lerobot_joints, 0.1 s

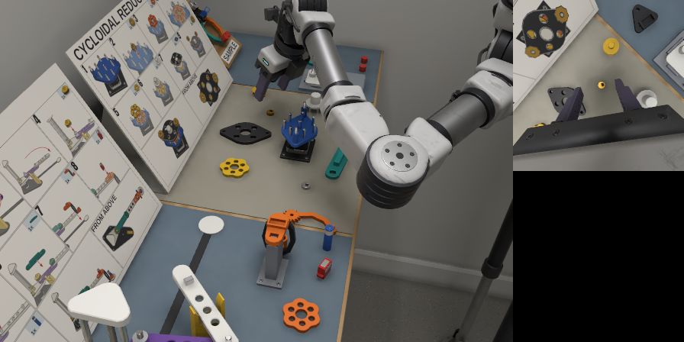R joints -66 78 74 125 101 91 -27, 698 4 66, 32 -17 -93, -49 -87 0, 58. Torso joints 590. Camera 399 1013 697, 24 -74 -63, -95 -32 2
{"j1.pos": -66.0, "j2.pos": 77.7, "j3.pos": 74.4, "j4.pos": 125.4, "j5.pos": 101.4, "j6.pos": 90.8, "j7.pos": -26.5, "grip.pos": 53, "t1.pos": 590.4}

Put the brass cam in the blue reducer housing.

{"j1.pos": -66.2, "j2.pos": 76.8, "j3.pos": 76.1, "j4.pos": 125.3, "j5.pos": 102.7, "j6.pos": 90.1, "j7.pos": -26.3, "grip.pos": 53, "t1.pos": 590.5}
